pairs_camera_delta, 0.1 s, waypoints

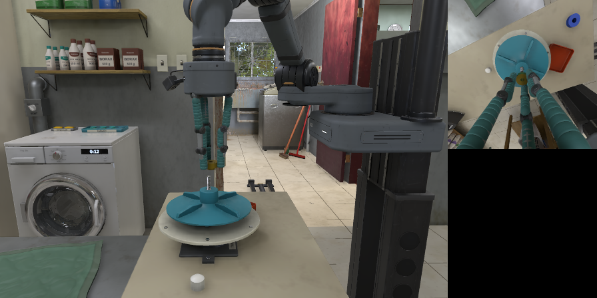R -28 24 646, 1 97 23, -36 -21 91, 27. Camera 350, -1 -98 -22

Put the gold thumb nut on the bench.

position x=+35 y=-7 z=-11 rotation rx=+0.2 ry=+0.9 rz=+0.1 grip=-27
